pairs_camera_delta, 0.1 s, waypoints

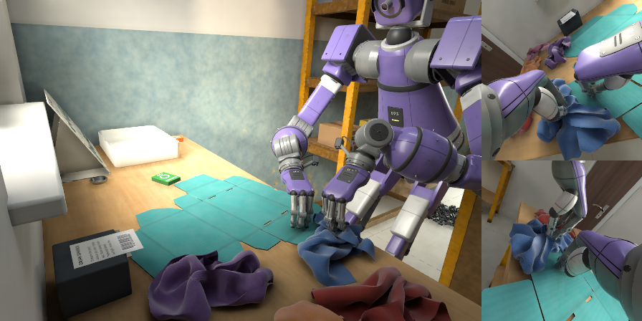R 158 158 772, 0 100 -2, 8 -2 -100, 0, tips 13 50 121, 22 47 124, 4 51 124, -13 51 122. L 215 145 717, -2 94 33, 74 -21 64, 0, tips 13 -38 123, 20 -51 125, 5 -54 128, -13 -47 121. Base. Camera 1155, 2 -94 -33

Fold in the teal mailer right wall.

R: position x=+1 y=+20 z=+12 rotation rx=+2.3 ry=+0.1 rz=+0.2 thumb thumb_x=+6 thumb_y=+21 thumb_z=-11 index index_x=-3 index_y=-14 index_z=-7 middle middle_x=+1 middle_y=-10 middle_z=-4 ring ring_x=+0 ring_y=+0 ring_z=+0 | L: position x=-1 y=+1 z=+0 rotation rx=+0.2 ry=+0.0 rz=-0.1 thumb thumb_x=+3 thumb_y=-10 thumb_z=-4 index index_x=+1 index_y=+2 index_z=-3 middle middle_x=+0 middle_y=+2 middle_z=-4 ring ring_x=+0 ring_y=-8 ring_z=+1 | base forward=+0 left=+0 turn_left=+0.0
